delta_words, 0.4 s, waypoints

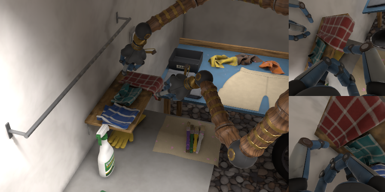R -106 1013 1611, -33 92 20, -42 5 -91, 44, tips 0 -47 176, -26 0 109, 0 17 179, 16 0 140. L 81 1066 1492, -63 60 49, 69 14 71, 52, tips 0 42 175, -27 0 110, 0 -30 179, 15 0 140. Base. Camera 2206, -1 59 81, 100 1 0

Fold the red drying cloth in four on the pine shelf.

R right 9 up 13 near 22 tipnear 1 ccw 1 tipright 1 open 1t500500501i500500504m500500500r507500489 L right 15 down 3 near 19 tipnear 11 cw 14 tipleft 19 open 1t500500500i501500504m500500500r506500490 B500500500
